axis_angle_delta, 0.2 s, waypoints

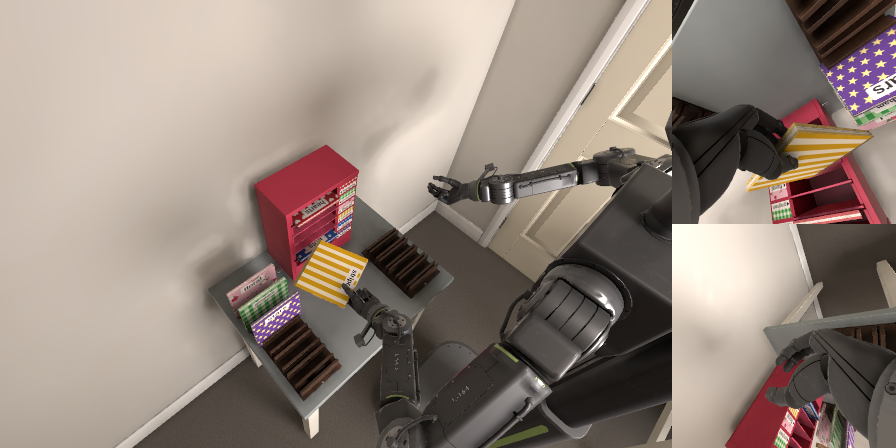R 525 -179 232, 89 42 14, 15 0 -99, 29, tips 13 18 105, 20 61 106, 5 60 105, -8 33 55, -18 32 50. L 447 275 193, 99 -1 13, -12 25 96, 6, tips 12 -27 105, 24 -44 105, 3 -47 105, -8 -33 50, -17 -32 46. Base. Camera 147 619 1076, 43 -42 -80, -67 -75 4

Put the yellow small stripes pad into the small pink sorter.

right position: 0.0 0.0 0.0; gripper: 3.0; thumb: 0.0 0.0 -0.1; index: 0.0 0.0 0.0; middle: 0.0 0.1 0.0; little: 0.0 0.0 0.0
left position: 3.6 -3.5 -2.6; rotation: 0.30 -0.03 -0.95 22.8; gripper: 0.0; thumb: 0.5 -3.2 -1.6; index: -0.8 1.3 -0.6; middle: 0.1 1.5 -0.8; ring: 0.0 0.0 0.0; little: 0.0 0.0 0.0
base: 0.0 0.0 0.0
